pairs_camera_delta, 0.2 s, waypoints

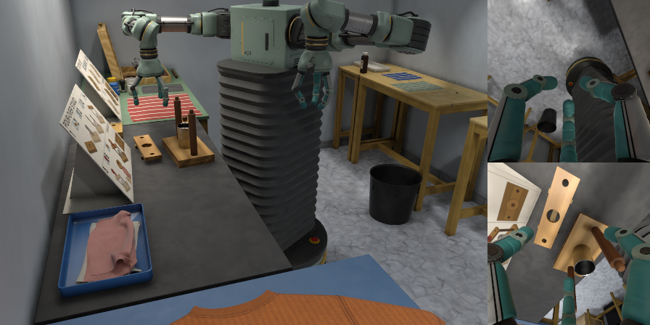R -321 -225 1473, 2 91 42, 95 -15 28, 106, tips 0 -61 147, 53 30 147, -52 30 146. L 196 -169 1162, 1 91 42, -98 10 -18, 36, tips 0 26 147, 23 -14 147, -22 -13 147. Base. Camera 607, -1 -91 -42

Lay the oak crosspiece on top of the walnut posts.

R: position x=-21 y=+51 z=+11 rotation rx=-0.2 ry=-4.1 rz=-1.1 grip=-1 thumb thumb_x=+0 thumb_y=+1 thumb_z=+0 index index_x=+0 index_y=+0 index_z=+0 middle middle_x=+0 middle_y=+0 middle_z=+0 | L: position x=+0 y=+0 z=+0 grip=-1 index index_x=+0 index_y=+0 index_z=+0 middle middle_x=+0 middle_y=+0 middle_z=+0 | base forward=+0 left=+0 turn_left=+0.0
